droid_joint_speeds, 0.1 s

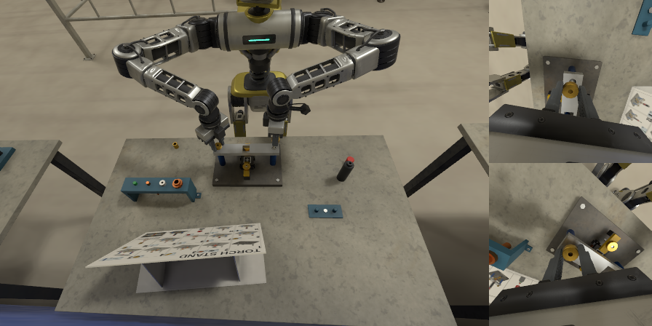R joints 102 41 -108 109 -84 78 -163, 416 -156 147, 0 0 -100, -75 66 0, 28. L joints 105 24 -106 103 -78 79 158, 411 59 175, -1 0 -100, 99 -13 -1, 28. Torso joints 467. Base. Camera 915 9 800, -54 -8 -84, -4 100 -7

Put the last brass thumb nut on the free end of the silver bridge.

[0.00, 0.01, 0.00, 0.00, 0.00, 0.00, -0.01, 1.00, -0.05, -0.06, -0.02, -0.07, 0.00, -0.02, 0.11, 1.00, 0.000, 0.000, 0.000, 0.00]
